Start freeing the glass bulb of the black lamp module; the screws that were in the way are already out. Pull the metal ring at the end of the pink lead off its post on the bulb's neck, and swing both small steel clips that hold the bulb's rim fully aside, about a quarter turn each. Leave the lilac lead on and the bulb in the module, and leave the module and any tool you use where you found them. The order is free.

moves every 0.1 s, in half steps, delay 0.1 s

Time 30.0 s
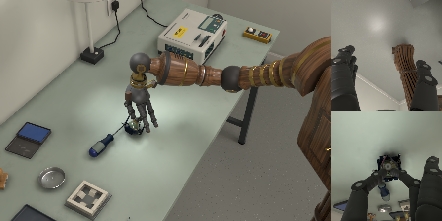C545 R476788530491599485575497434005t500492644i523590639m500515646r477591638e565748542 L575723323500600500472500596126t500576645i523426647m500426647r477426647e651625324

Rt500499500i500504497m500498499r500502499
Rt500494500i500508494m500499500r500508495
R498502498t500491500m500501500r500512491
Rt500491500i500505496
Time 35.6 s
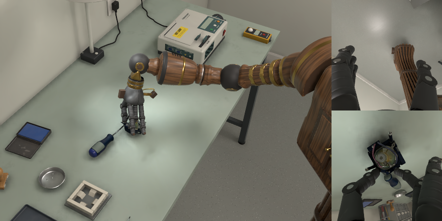C545 R469790525481591464549477416029t500476644i523591639m500523646r477591638e565747543 L575723323500600500471500596126t500576645i523426647m500426647r477426647e651625323

Rt500501500i500503498m500497500
Ri500501499m500499500r500501500
Rt500499500i500501500m500501500
Rt500497500m500502500r500501500
Ri500499501
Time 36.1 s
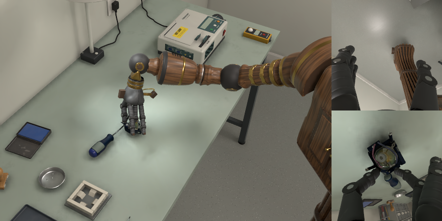C545 R469790525481591464549477416031t500475645i523592638m500524646r477592637e565747543 L575723323500600500471500596126t500576645i523426647m500426647r477426647e651625323

Rt500498500i500499501
Rm500501500
R502496502
R503492504m500502500
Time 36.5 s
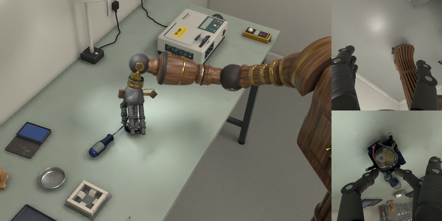C545 R470790525481591464549477416034t500473645i523590639m500525646r477592638e565747543 L575723323500600500471500596126t500576645i523426647m500426647r477426647e651625323

R503482506i500504497m500501500r500502498
R505474507500498502500t500494500i500507495m500506500r500506495
R512470511499496504500t500489500i500505496m500511500r500508494 L502498500
R518472516497494506500t500489500i500504497r500508494
